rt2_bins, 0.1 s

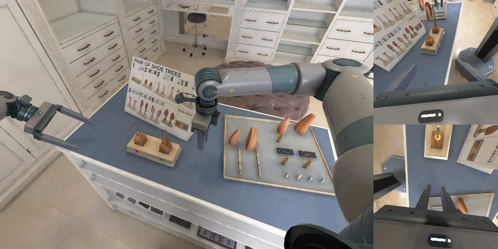R 507 -221 147, -1 -1 -100, 75 -67 0, 32. L 721 220 134, -24 -75 -62, -95 30 0, 128. Base. Head -19 46. Camera 134 -26 680, 65 -23 -72, -33 -95 0

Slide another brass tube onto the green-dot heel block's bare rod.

0 119 113 127 128 128 128 190 128 128 128 128 128 128 0 128 128 128 128 128
